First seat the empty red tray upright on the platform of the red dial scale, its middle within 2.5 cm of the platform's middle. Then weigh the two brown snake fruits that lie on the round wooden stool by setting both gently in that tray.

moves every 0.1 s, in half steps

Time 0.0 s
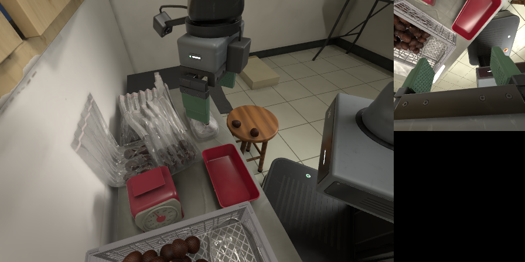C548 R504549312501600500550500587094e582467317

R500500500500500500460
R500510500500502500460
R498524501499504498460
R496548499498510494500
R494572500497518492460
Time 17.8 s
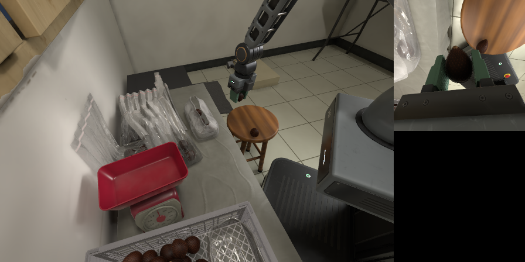C548 R535616400493600500584506554039e569496369

R452416443500504500500
R444430433500504500500
R437444427500504500500
R432458420498504501500
R431470417498504501500
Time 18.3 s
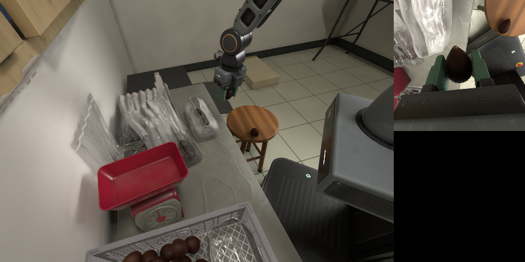C548 R519600381493600501586505551039e567484352

R429478415
R426482414500504500500
R427484416
R429486415498504501500
R428484414498504501500
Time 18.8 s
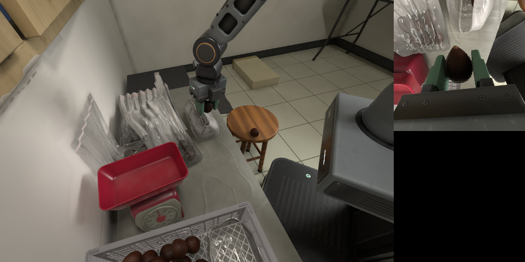C548 R500595358494600501588505548039e559484339

R428484414498504501500
R429484415498504501500
R429486415498504501500
R428484414501504502500
R428484414501504502500
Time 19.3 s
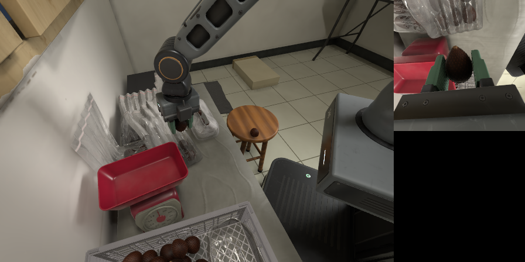C548 R481591335493600502590505544039e552489327

R429484415498504501500
R429486415
R429486415500502500500
R429488415500504500500
R433502422
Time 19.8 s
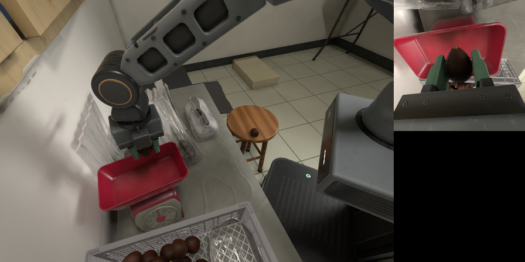C548 R461588312494600502591505541039e543501317

R438520431
R452540450499502503500
R467554467
R479556484
R486552492
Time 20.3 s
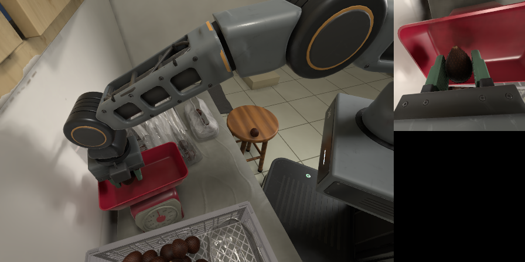C548 R452600301494600502591505540039e535522311

R493546498
R496540501
R498530501
R498520501500500500515
hold
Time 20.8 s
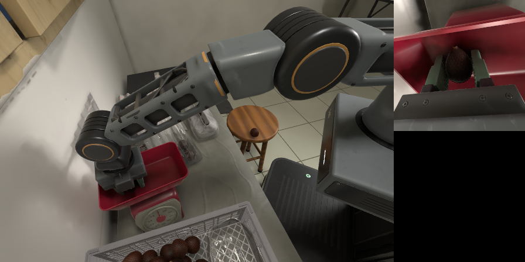C548 R451608301493600502591505540039e533530310

hold
R501500502
hold
hold
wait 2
R502484499
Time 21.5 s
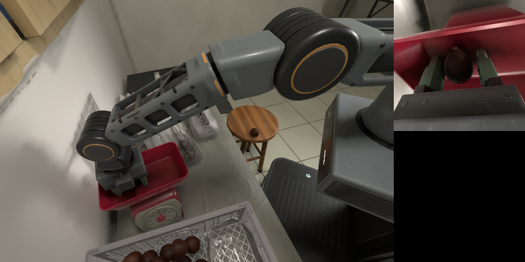C548 R451608301493600502591505540054e533530310

R502466499
R502448499
R504444499500500500506
R506448500500502500500
R507454502
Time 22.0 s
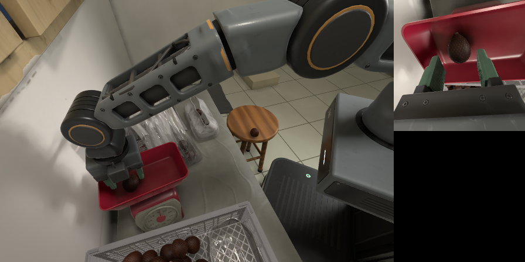C548 R452596301493600502592506540055e535521310

R517454511499502498500
R532454524499504498500
R552468543499506498500
R566492559499506496500
R576508568499506496500
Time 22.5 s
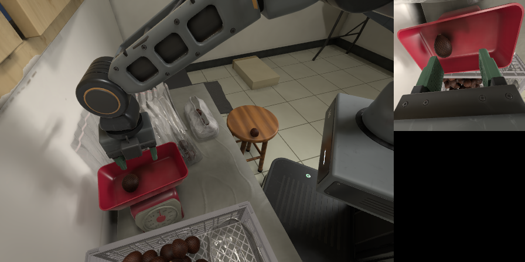C548 R462587310495600501593505536060e542503315

R581514570499508496500
R584516573499510496500
R583516574499510496500
R584516573499510496500
R584516573498510494500
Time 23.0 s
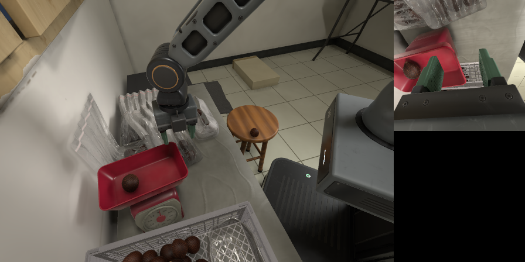C548 R484592329497600500596503528060e552489324

R582516572498510494500
R582516572498512494500
R582516572499512496500
R582516572499512496500
R584516573498512494500
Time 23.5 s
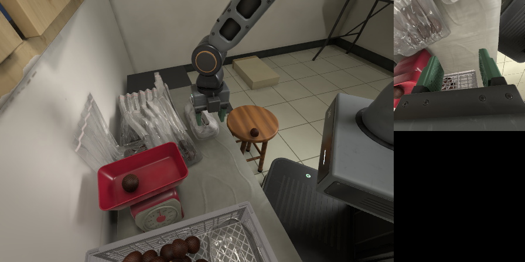C548 R506596349500600497598500518060e560482335

R584516573498512494500
R583518574498512494500
R582518572498512494500
R580524573499512496500
R579530571501510496500
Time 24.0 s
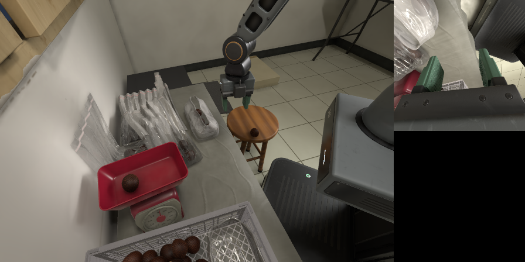C548 R529601368504600494600496506060e567481347

R578540567500510494500
R575550564498510494500
R570562562499510496500
R561572556499510496500
R551574545499510496500
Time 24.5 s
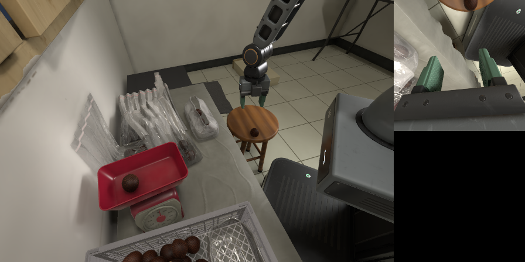C548 R548616385507599492600493497060e570490363

R538570533499508496500
R525558523
R516548515501502497500
R514546514502504499500
R515554512500504500500
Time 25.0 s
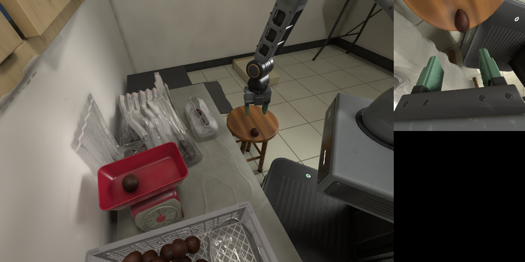C548 R555631391509599491599490492060e569502373

R516564509499504498500
R515572507499504498500
R512566504499504498500
R509552501
R506536498
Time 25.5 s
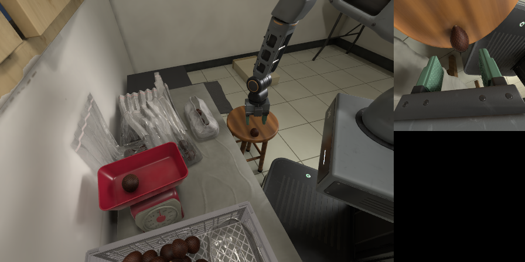C548 R559648393510599490599489489060e567517380

R503524497
R499512498
R500504500
hold
hold
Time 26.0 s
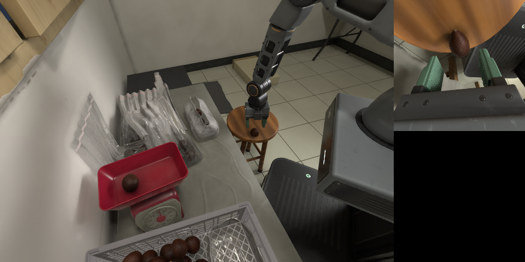C548 R559651393510599490599489489060e567520381

R502512499500500500497
R504526499
R505538496
R505544496
R505544496500500500497
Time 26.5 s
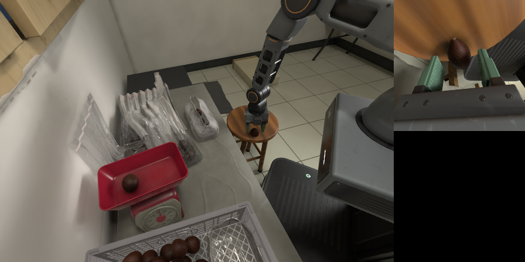C548 R560660392510599490599489489054e566527382

R505536496
R503526497500500500497
R502516499
R500508500500500500497
R500502500
